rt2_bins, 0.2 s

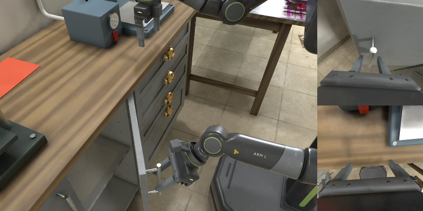R 599 4 901, 0 0 -100, 0 -100 0, 110. L 385 397 690, 58 40 -71, 57 -82 0, 43. Camera 227 715 1344, 31 -64 -71, -91 -42 -2

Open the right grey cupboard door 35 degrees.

0 128 128 128 128 128 128 0 128 128 128 128 128 128 133
